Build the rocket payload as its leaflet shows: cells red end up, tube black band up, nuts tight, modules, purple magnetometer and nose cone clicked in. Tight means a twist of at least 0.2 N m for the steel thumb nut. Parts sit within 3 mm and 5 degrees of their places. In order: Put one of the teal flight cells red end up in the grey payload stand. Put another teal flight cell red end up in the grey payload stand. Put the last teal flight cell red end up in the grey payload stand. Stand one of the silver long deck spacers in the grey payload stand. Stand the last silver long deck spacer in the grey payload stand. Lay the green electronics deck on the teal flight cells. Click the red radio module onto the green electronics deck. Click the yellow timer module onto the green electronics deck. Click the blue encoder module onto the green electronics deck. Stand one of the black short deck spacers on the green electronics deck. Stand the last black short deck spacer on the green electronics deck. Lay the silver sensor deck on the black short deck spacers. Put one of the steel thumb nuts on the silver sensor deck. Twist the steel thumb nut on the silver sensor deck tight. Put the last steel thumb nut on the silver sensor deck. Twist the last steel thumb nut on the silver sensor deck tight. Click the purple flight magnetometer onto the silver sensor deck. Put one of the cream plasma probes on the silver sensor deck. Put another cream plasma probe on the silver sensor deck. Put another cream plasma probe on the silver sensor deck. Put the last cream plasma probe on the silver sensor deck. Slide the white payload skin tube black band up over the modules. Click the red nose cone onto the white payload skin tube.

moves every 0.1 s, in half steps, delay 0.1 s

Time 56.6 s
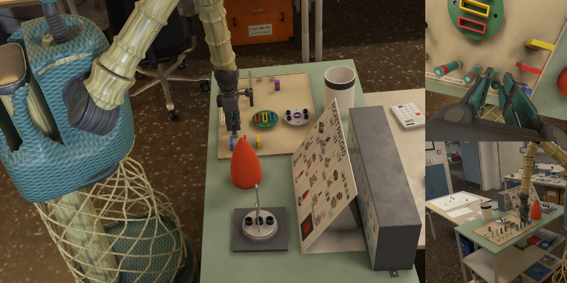C541 R480817631500600500495500400014e466643606

hold
hold
R500484500
R499466498
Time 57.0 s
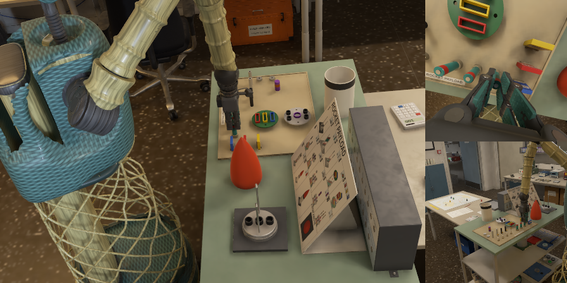C541 R480816631500600500495500400014e465642605

R499436498
R501410494
R502396480e467434388
R504396466
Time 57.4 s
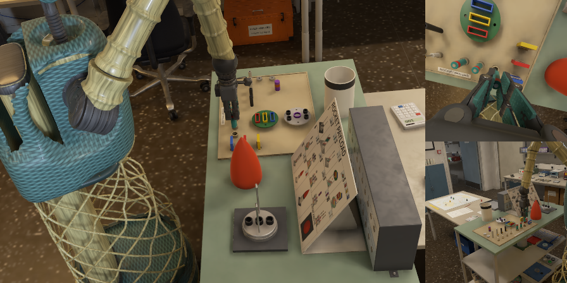C541 R481796628501600500495500400014e459629589

R507402451
R510408439
R512418424e462464365
R514428415e461474367
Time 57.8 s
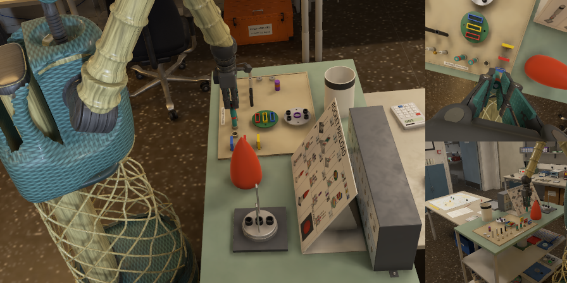C541 R483778616501600501496501400014e450619561

R515440406
R516446401
R515454399
R514464402498500501500e458502393
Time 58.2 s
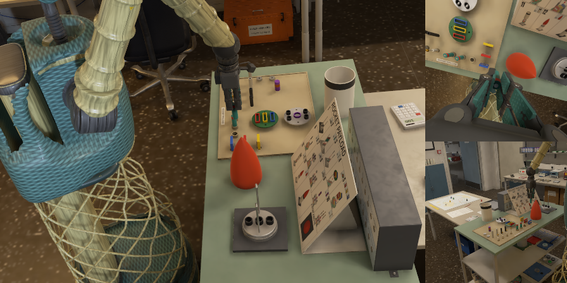C541 R486766595500600501496501400014e439616534

R513478429e473506424
R509490460e484502464
R505494478e489498486
R502494483e490500485
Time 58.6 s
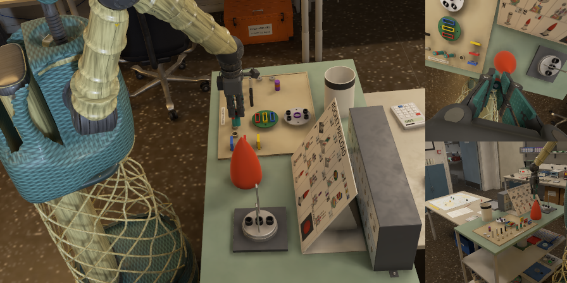C541 R488763584500600501496501400014e435616522

R503494478
R503496475
R503496478
R501494482498498501500e504524441
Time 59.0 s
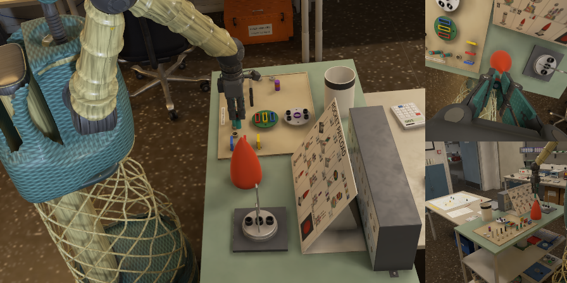C541 R488762579500600500496500400014e433617518

R502492483e521558389
R505496478e533582364
R504500479e536598365
R502500486e535608373
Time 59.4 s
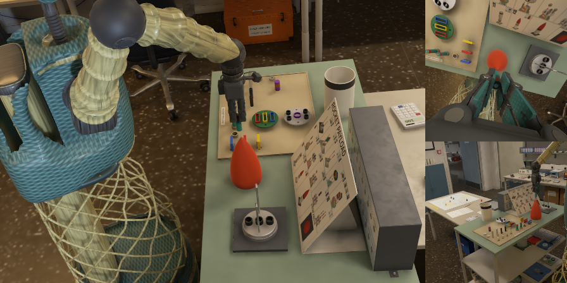C541 R489761575499600501496500400014e438633492

R503496488499500498500e530608390
R505496483e516582421
R504498482e507554448
R502498483e501544459
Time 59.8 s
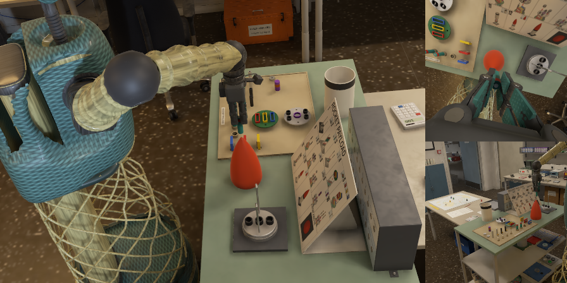C541 R490761571500600500496500400014e442651473

R502498486e502550458
R502498486e507560454
R503496485e508566453
R502498483e505566455
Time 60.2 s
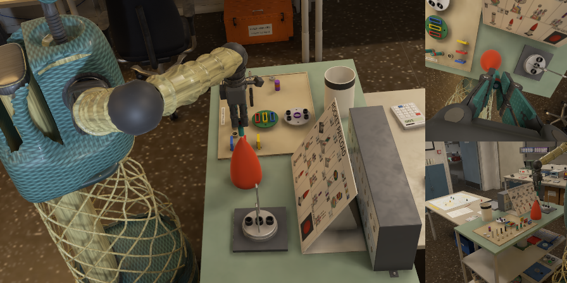C541 R491760567500600500496500400014e443664463

R500498484e503558465
R502496486e502552470
R504496479e502576460
R507498467e501612446
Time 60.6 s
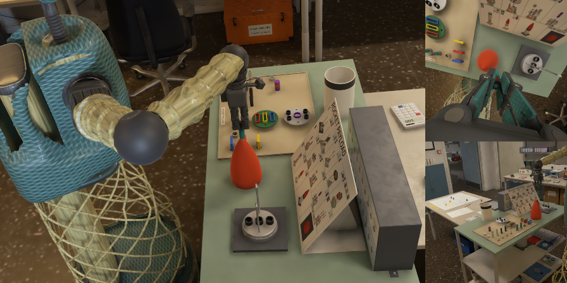C541 R491759563500600500496500400014e443679455

R510498454e496636440
R509498450e493634452
R507498451e489630460
R509500447e484632467
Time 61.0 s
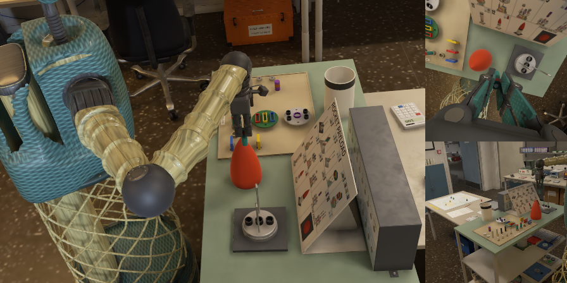C541 R493759552500600501496501400014e441709444

R510502439
R509502431e476636483
R514508418e465630485
R517514405e450610486
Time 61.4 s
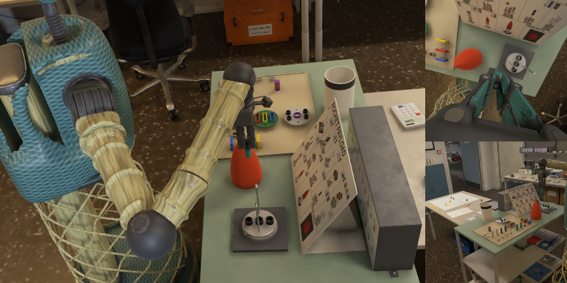C541 R496760537500600502496502400014e436739439

R515522399e435590482
R512524409e436562484
R507528438e454526488
R505524468e473504491
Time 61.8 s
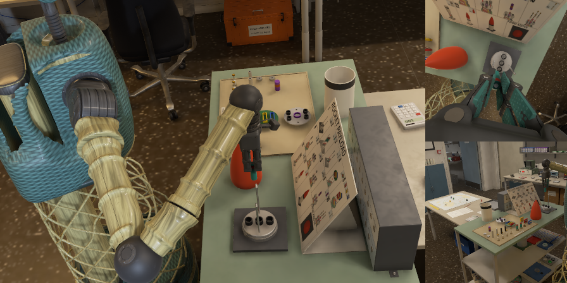C541 R498765519500600501496501400014e424754436

R504516489e484492492
R502508499499500498500e491488495
Re493492495
hold
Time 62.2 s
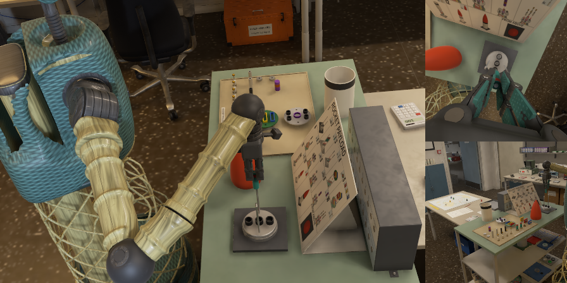C541 R499768517500600500496500400014e421753435

R500500503
hold
hold
hold
